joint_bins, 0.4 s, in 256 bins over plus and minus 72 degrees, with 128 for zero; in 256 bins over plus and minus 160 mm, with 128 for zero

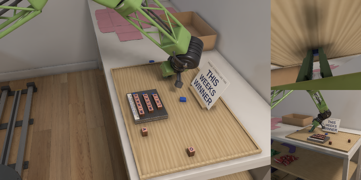R joints -1 57 77 41 60 55, 1003 146 15, -10 56 -82, -98 -17 0, 16. Torso joints 607. Camera 725 -653 651, 13 75 -65, 98 -17 -1

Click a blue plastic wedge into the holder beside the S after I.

125 124 124 100 135 154 22 128
